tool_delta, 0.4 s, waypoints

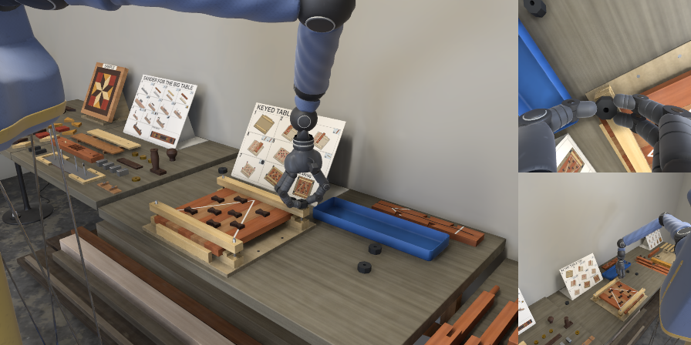R 117 634 1318, 0 100 -1, -97 0 -26, 24, tips 0 -23 158, 15 22 159, -15 24 160. Base. Camera 724, -1 37 93, 100 2 0

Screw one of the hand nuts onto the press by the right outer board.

R501503501500500589485t500516491i500487494m500484492 B500500500
